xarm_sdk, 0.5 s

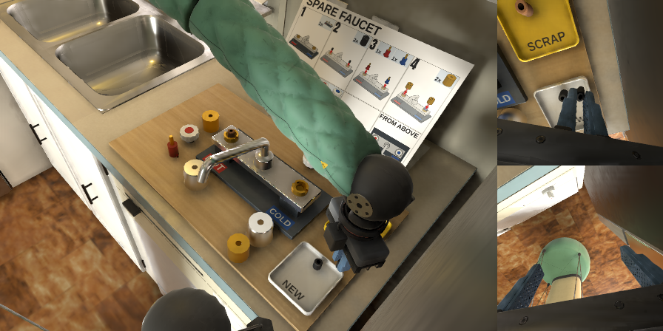R 468 -277 981, 0 0 -100, 0 -100 0, 110. L 761 -243 987, 0 0 -100, -30 -95 0, 11. Base. Camera 451 -398 1575, 37 54 -75, 85 -53 3
right.set_servo_cartesian([467.8, -276.5, 980.8, -180.0, 0.1, 0.0])
right.set_gripper_position(850)
left.set_servo_cartesian([761.4, -242.7, 987.2, 179.9, -0.3, -17.3])
left.set_gripper_position(82)
base.move(0.0, 0.0, 0.0)

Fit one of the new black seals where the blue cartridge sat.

right.set_servo_cartesian([467.5, -276.1, 981.0, -179.9, 0.1, 0.0])
left.set_servo_cartesian([776.6, -158.6, 1050.5, 180.0, -0.1, -6.0])
left.set_gripper_position(61)
base.move(0.0, 0.1, 0.0)
